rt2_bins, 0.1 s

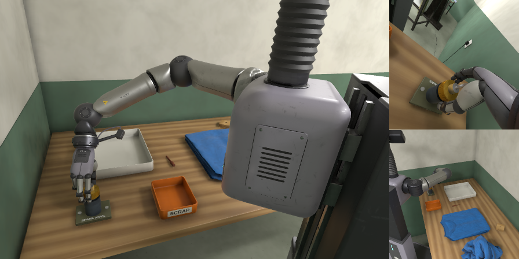R 476 -2 80, 0 -1 -100, -41 91 -1, 54, tips 13 6 104, 20 73 105, 6 73 105, -9 34 55. Base. Camera 68 414 526, 27 -86 -43, -94 -33 7

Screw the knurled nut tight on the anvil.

0 128 128 128 128 129 172 84 128 128 128 128 128 128 128 128 128 128 128 128 128 128 128
